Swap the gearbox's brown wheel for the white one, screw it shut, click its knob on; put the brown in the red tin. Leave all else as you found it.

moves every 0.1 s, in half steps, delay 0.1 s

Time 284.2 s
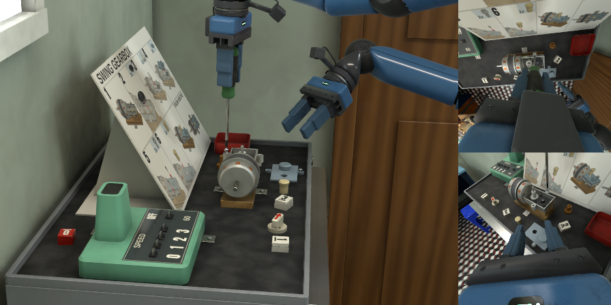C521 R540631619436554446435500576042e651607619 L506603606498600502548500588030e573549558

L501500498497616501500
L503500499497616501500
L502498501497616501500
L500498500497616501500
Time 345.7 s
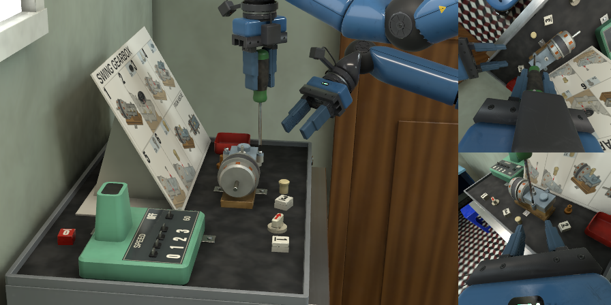C521 R540631618436554445435500576042e650607619 L522604605503600497414501449030e580562558

L501512498503610495500
L501512498503616495500
L501512498503616495500
L501512498503616495500
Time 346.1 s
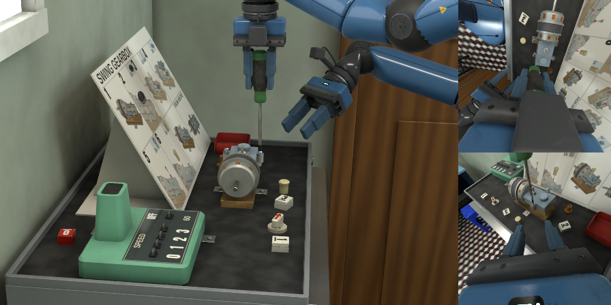C521 R540631618436554445435500576042e650607619 L521604605503600497401503515030e580563558

L501512498503618495500
L503512499503618495500
L503512499503616495500
L503512499503618495500
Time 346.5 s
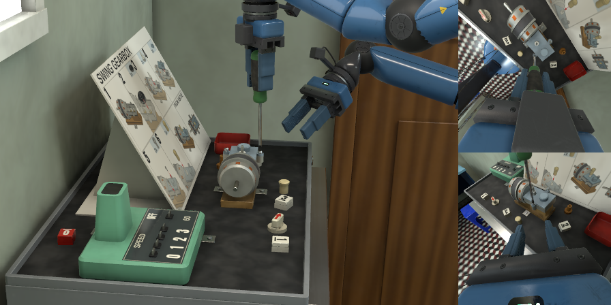C521 R540631618436554445435500576042e650607619 L521604605503600497459504591030e580563558

L503512499503618495500
L503512499503616495500
L503512499503618495500
L503512499504618493500
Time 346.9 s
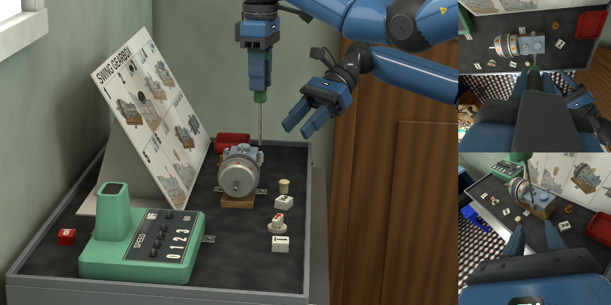C521 R540631618436554445435500576042e650607619 L522604605503600497545501589030e581563558

L503512499504616493500
L503512499503616495500
L504512497503618495500
L504512497503618495500
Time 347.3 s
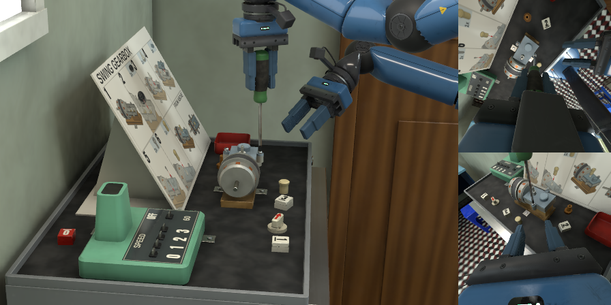C521 R540631618436554445435500576042e650607619 L522604605503600497598498521030e581563558

L504512497504616493500
L504512497504616493500
L501510498503604495500
L501508498503584495500
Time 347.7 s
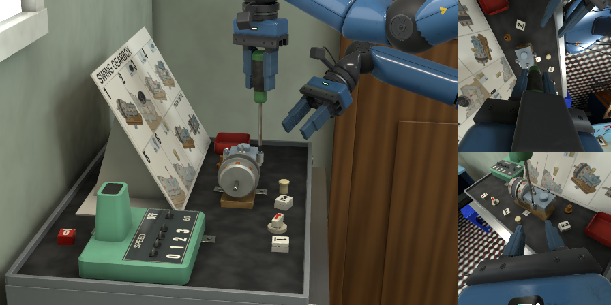C521 R540631618436554445435500576042e650607619 L522604605503600497578496437030e581563558

L501506498500548496500
L502506501499516497500
hold
L503506499
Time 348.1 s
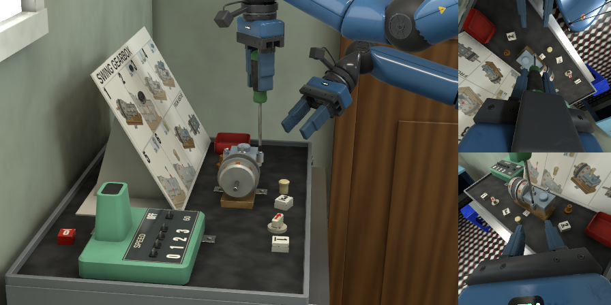C521 R540631619436554445435500576042e650607619 L522604605504600497548495412030e580562558

hold
L500498500500498500500
L499490502498492499500
L499488502498478499500
L500492500499462502500
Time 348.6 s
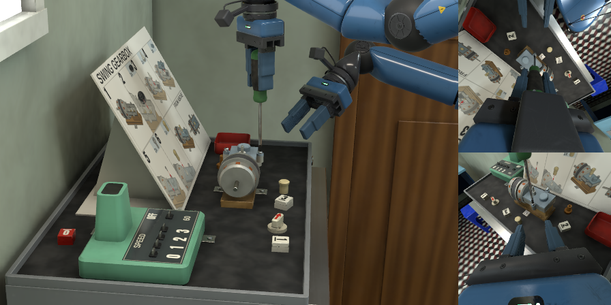C521 R540631618436554445435500576042e650607619 L522604605504600496551495414030e580562558

L500496500498434504500
L502498501496408503500
L502498501496392503500
L500500500495386504500
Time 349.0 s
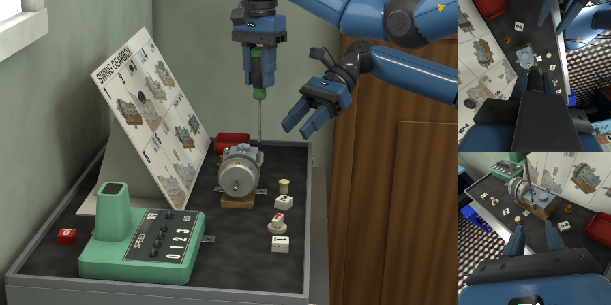C521 R540631618436554445435500576042e650607619 L521603605504600497585495448030e580561558

L500500500495386504500
L499500502496386503500
L500498500496386503500
L500498500495384504500
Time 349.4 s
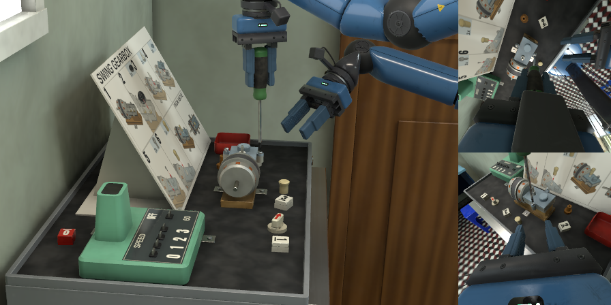C521 R540631619436554445435500576042e650607619 L521603606504600497594497533030e580561558

L500498500495384504500
L498498499495386504500
L498498499496386503500
L501500498496384503500
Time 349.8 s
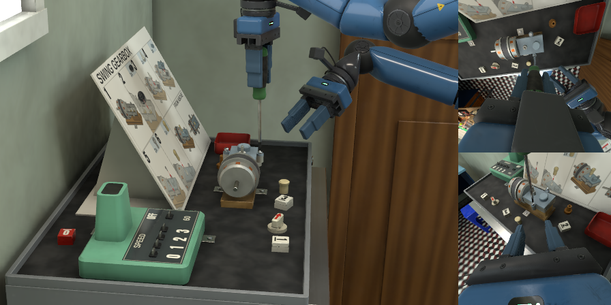C521 R540631618436554445435500576042e650607619 L521603606504600497534502594030e580561558

L501500498495384504500
L501500498495384504500
L501498498495384504500
L501498498496386503500
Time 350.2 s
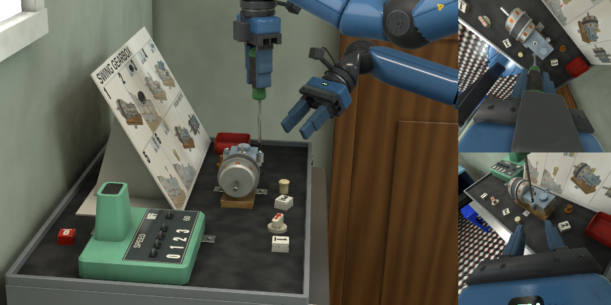C521 R540631619436554445435500576042e650607619 L521603605504600497448505585030e580561558

L500498500496386503500
L501498498494384504500
L501498498494384504500
L502500501495388504500
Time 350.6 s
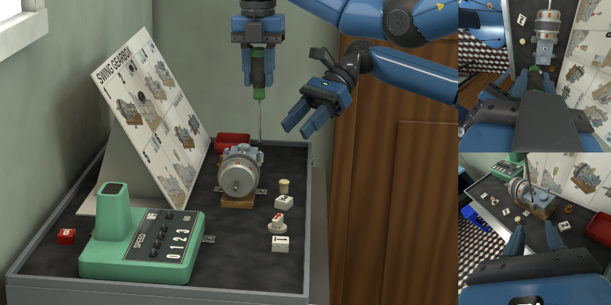C521 R540631619436554445435500576042e650607619 L521603605504600497401505513030e580561558

L503500499495400504500
L503502499496418503500
L503508499499452502500
L501512498499488502500
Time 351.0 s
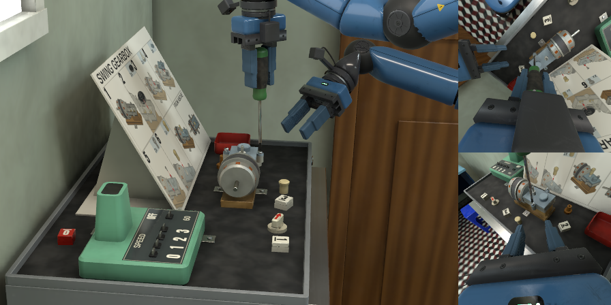C521 R540631619436554445435500576042e650607619 L521603605504600497420501441030e580561558

L501510498500516500500
L504510497501538498500
L504512497502566496500
L502512496502586496500
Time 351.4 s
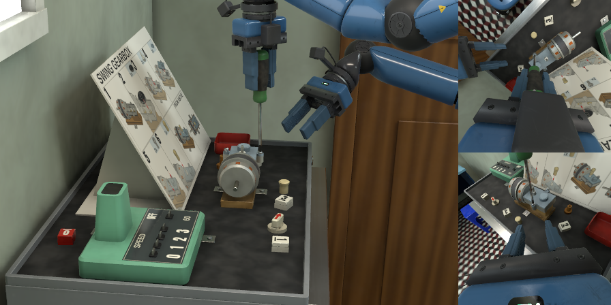C521 R540631618436554445435500576042e650607619 L521604605503600497415501447030e580562558

L501512498503596495500
L501512498503602495500
L501512498503604495500
L501512498503604495500
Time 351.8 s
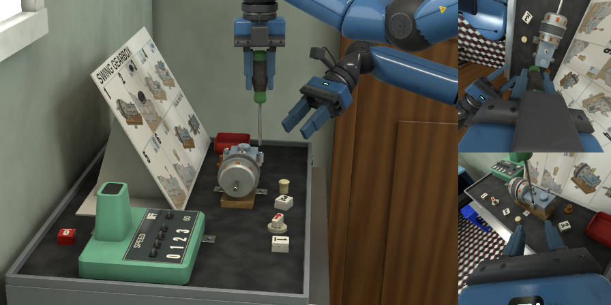C521 R540631618436554445435500576042e650607619 L521604605503600497400503505030e580562558

L501512498503604495500
L503512499503604495500
L503512499503604495500
L503512499503606495500
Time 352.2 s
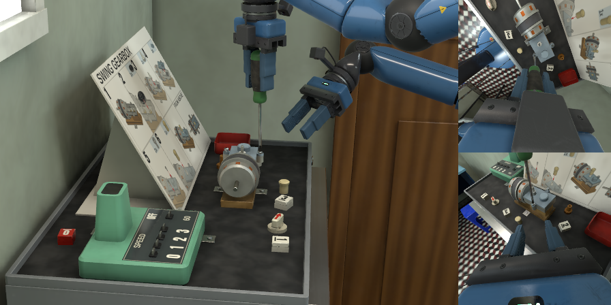C521 R540631618436554445435500576042e650607619 L521604605503600497441504580030e580562558

L503512499503606495500
L503512499503604495500
L503512499503606495500
L503512499503604495500
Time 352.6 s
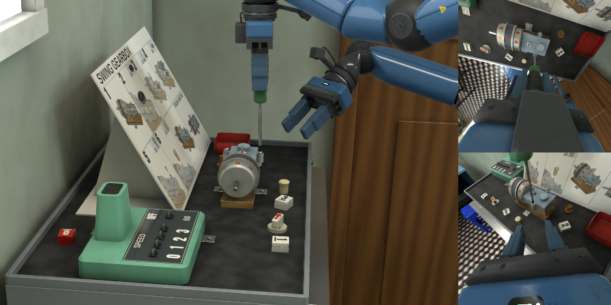C521 R540631618436554445435500576042e650607619 L521604605503600497505503600030e580562558

L503510499503592495500
L500508500503576495500
L500508500502546496500
hold
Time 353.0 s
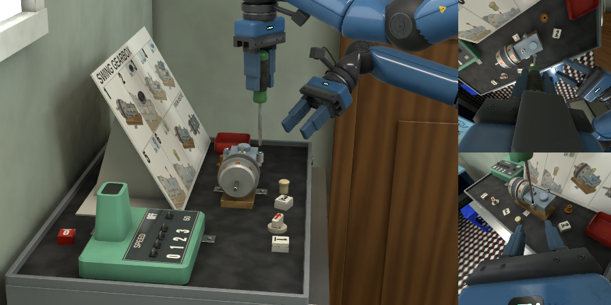C521 R540631618436554445435500576042e650607619 L521604605504600497573499568030e580562558

hold
hold
hold
L500498500498498499500
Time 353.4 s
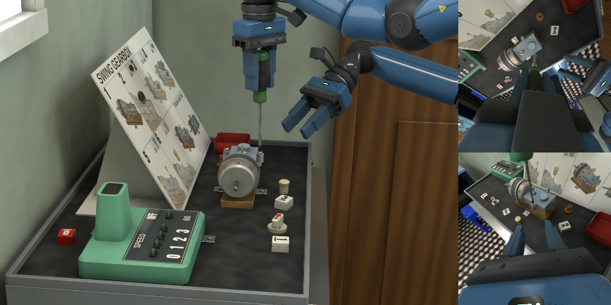C521 R540631618436554445435500576042e650607619 L521604605504600497578499563030e580562558

L499488502498492499500
L497484501500482500500
L496486500499466502500
L494490499498440504500
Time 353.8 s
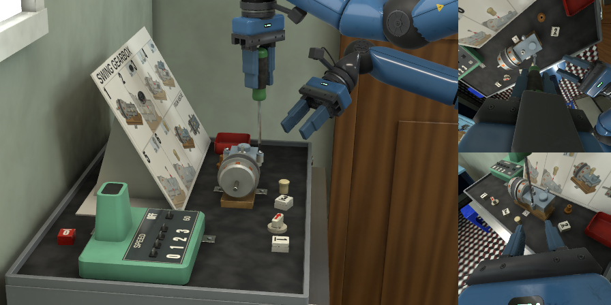C521 R540631619436554445435500576042e650607619 L521603606504600497575499567030e580561558

L489490499498416504500
L485490499498404504500
L482490500500400504500
L479490501500396504500
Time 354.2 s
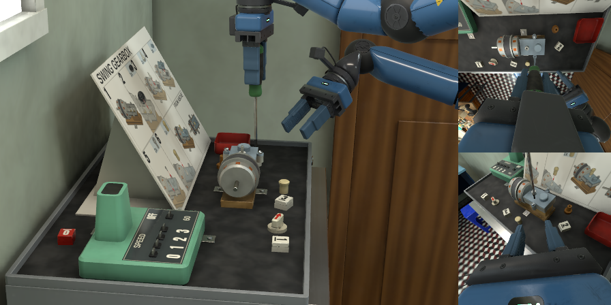C521 R540631618436554445435500576042e650607619 L519601605503600497522502597030e578558559

L478492500500396504500
L480496499500396504500
L480498499500396504500
L480500499500396504500
